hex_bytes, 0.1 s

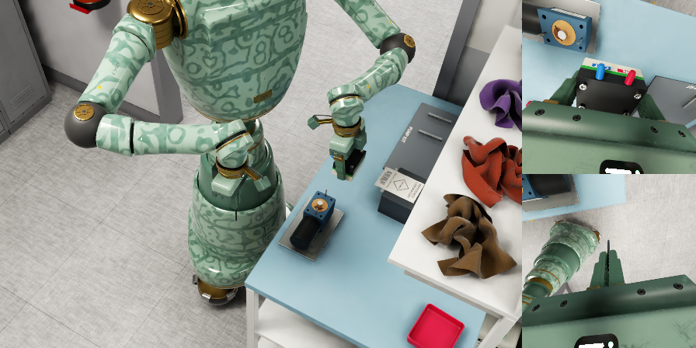R -51 1072 796, 0 100 0, -43 0 -90, 3. L 240 1137 968, 16 98 -8, 51 -1 86, 80. Base. Camera 1296, 1 77 63, 100 -1 0

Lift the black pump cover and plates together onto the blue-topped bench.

800800800800800800FFF8418C391C8008008005DC800800800
